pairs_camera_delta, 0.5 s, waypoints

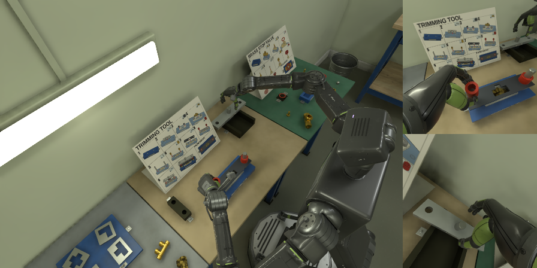R 158 -167 1392, 8 60 79, -73 -50 45, 74, tips 15 2 124, 23 91 126, 6 91 125, -10 40 66, -22 39 59. L 62 213 1081, 38 23 90, 73 52 -44, 29, tips 15 -24 124, 23 -69 125, 6 -68 125, -10 -43 56, -22 -42 51. Base. Camera 1143, -6 -60 -79

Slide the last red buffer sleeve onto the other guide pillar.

R: position x=+0 y=+0 z=+0 grip=+1 thumb thumb_x=+0 thumb_y=+0 thumb_z=+0 index index_x=+1 index_y=+1 index_z=+0 middle middle_x=+0 middle_y=+1 middle_z=+0 ring ring_x=+0 ring_y=+0 ring_z=-1 little little_x=+0 little_y=+0 little_z=+0 | L: position x=+3 y=+24 z=+31 grip=-15 thumb thumb_x=+1 thumb_y=-12 thumb_z=-3 index index_x=-1 index_y=+6 index_z=-2 middle middle_x=+0 middle_y=+5 middle_z=-2 ring ring_x=+0 ring_y=+0 ring_z=+0 little little_x=+0 little_y=+0 little_z=+0 | base forward=+0 left=+0 turn_left=+0.0
